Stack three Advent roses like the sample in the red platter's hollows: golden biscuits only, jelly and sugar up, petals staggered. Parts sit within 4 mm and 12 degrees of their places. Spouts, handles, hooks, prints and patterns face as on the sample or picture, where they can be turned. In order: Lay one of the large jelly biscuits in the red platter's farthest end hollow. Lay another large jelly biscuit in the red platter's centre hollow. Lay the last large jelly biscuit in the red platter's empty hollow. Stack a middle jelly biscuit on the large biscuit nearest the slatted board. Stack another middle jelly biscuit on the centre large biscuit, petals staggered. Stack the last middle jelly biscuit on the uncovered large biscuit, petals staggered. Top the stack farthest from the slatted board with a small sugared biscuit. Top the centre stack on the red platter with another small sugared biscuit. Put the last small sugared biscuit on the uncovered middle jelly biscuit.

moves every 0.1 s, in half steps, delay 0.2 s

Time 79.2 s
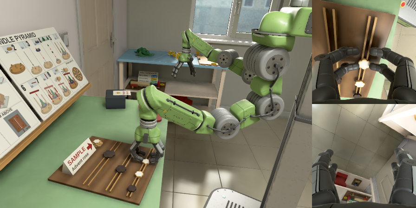C524 R552609628500600500407500462126t518426647i518574647m482574647r482426647e605566575 L496637432500600500599500485017t519518630i518485630m482483631r482519631e568601444

L500482500
L502476500
L502478500
L502486500
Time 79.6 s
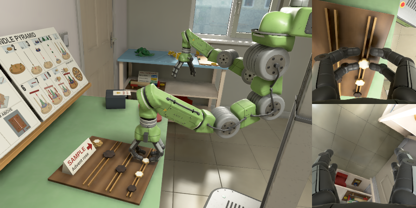C524 R552609628500600500407500462126t518426647i518574647m482574647r482426647e605566575 L496635432500600500599500485017t519518630i518486629m482482631r482519631e567599444

hold
hold
hold
hold
